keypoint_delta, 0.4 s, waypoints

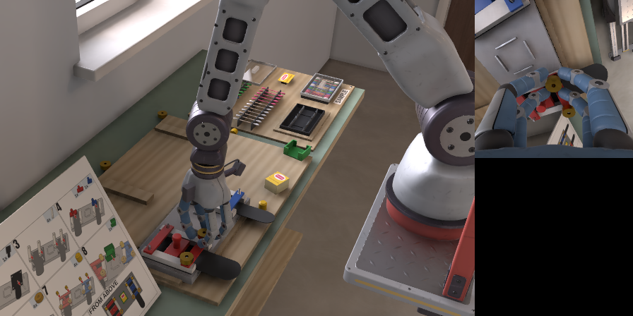R -12 829 962, -1 100 0, 68 1 -73, 13, tips 18 -15 146, 18 14 146, -18 15 146, -18 -14 146. Camera 899, 4 56 83, 100 -6 0

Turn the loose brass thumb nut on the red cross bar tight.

R500500500509500491491500509t500508500i500493500m500493500r500507500
